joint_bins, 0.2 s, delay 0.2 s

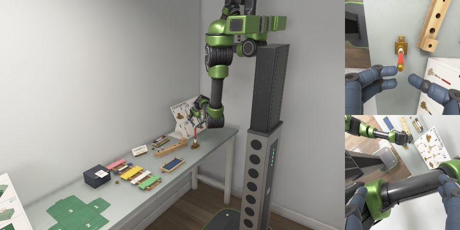R joints 17 81 134 -12 109 0, 246 -233 1629, 10 8 -99, 89 -45 5, 126, tips 0 -75 146, 12 74 147, -12 74 147. L joints -46 2 96 -28 -67 -130, 432 -77 990, 2 -7 -100, 100 -1 2, 16, tips 0 18 130, 12 -16 131, -12 -15 130. Torso joints 832. Base. Camera -557 1335 1723, 61 -71 -35, -76 -65 -3

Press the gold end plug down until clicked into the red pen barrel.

128 128 128 128 128 128 255 128 128 128 128 128 128 128 128 128 128 127 124 126 133 131 34 128 128 128 128 128 128 128 128 128 128 128 128 128
